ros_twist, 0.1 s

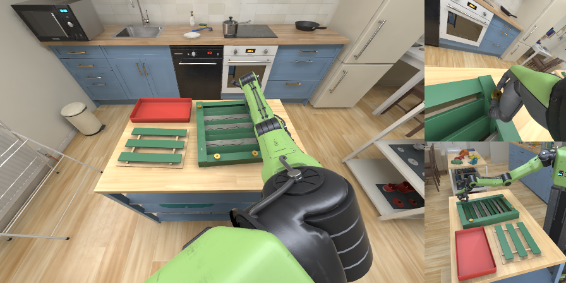R 552 -625 52, 0 0 -100, 20 -98 0, 10, tips 17 30 106, 18 65 108, 6 44 65, -10 42 58. Base. Head -35 52. Camera 112 -44 585, 51 -35 -79, -57 -82 0

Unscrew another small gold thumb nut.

twist: {linear: {x: 0.000, y: 0.000, z: 0.000}, angular: {x: 0.00, y: 0.00, z: 0.00}}
gripper: {position: 0.014}
thumb: {thumb_x: 0.000, thumb_y: -0.030, thumb_z: 0.005}
index: {index_x: 0.000, index_y: 0.036, index_z: 0.005}
middle: {middle_x: 0.000, middle_y: 0.000, middle_z: 0.011}
ring: {ring_x: 0.000, ring_y: -0.005, ring_z: 0.011}
cmd_vel: {linear: {x: 0.000, y: 0.000}, angular: {z: 0.00}}
head: {pan: 0.00, tilt: 0.00}
